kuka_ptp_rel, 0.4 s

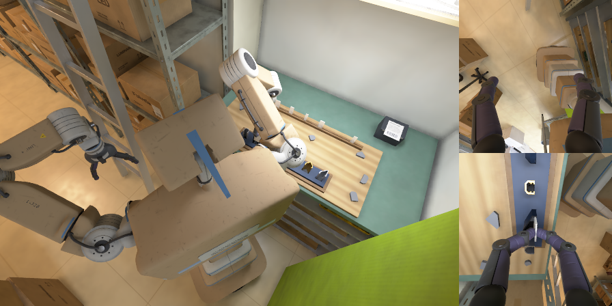R joints 131 -15 132 130 46 15 47, 289 -366 131, -2 4 -100, -47 88 4, 0, tips 0 -7 145, 0 7 146. L joints 132 39 -104 122 -84 34 -99, 318 259 255, 0 0 -100, 0 -100 0, 126, tips 0 75 146, 0 -74 147. Torso joints 542. Base. Camera -215 50 979, 47 -24 -85, -46 -89 0

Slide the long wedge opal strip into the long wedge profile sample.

R: PTP_REL {A1 -2.99, A2 0.96, A3 0.88, A4 -0.55, A5 -0.29, A6 -3.06, A7 0.00}
R: GRIP(4.4)
R: SET_thumb({thumb_x 0.0, thumb_y -16.5, thumb_z 5.8})
R: SET_index({index_x 0.0, index_y 23.1, index_z 9.3})
L: PTP_REL {A1 0.03, A2 0.03, A3 0.03, A4 0.09, A5 0.01, A6 0.02, A7 0.08}
